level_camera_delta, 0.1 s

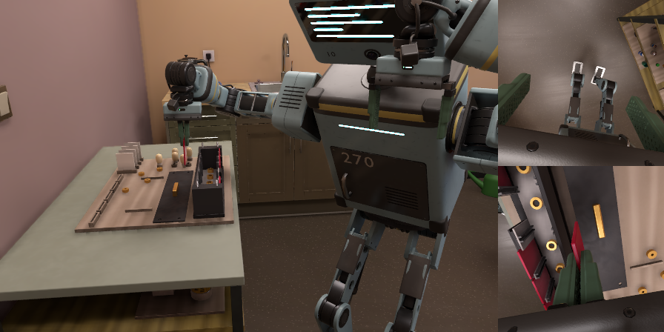R -211 358 1216, -3 100 0, -100 -3 -6, 3. L 276 192 710, 0 100 0, -78 0 63, 110. Base. Camera 546, -1 34 94, 100 3 0

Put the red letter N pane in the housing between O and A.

R550497475499499498497 L500500500 B500500500
